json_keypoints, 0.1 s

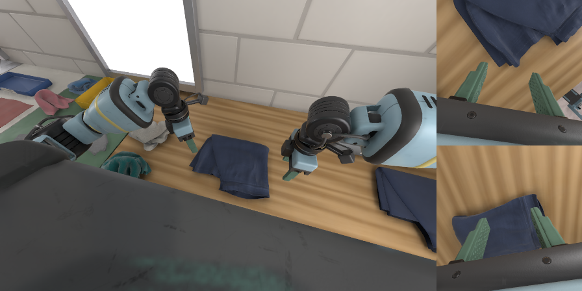R 403 -139 951, -1 0 -100, -100 0 1, 60. L 415 185 958, -1 -18 -98, -83 -54 11, 60. Base. Head 15 55. Camera 148 19 1368, 55 15 -82, 26 -97 0
{"right": {"points": [404.3, -138.1, 1071.3, 443.0, -138.7, 950.9, 363.0, -138.4, 951.7]}, "left": {"points": [415.9, 206.6, 1076.0, 381.9, 162.8, 962.2, 448.7, 206.5, 953.7]}, "base": [0.0, 0.0, 0.000], "head": [0.261, 0.961]}

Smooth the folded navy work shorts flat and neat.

{"right": {"points": [405.8, -141.7, 1072.2, 444.5, -142.5, 951.7, 364.6, -142.1, 952.6]}, "left": {"points": [417.9, 212.6, 1077.2, 383.8, 169.0, 963.4, 449.5, 214.4, 954.7]}, "base": [-0.1, 0.0, 0.000], "head": [0.259, 0.961]}
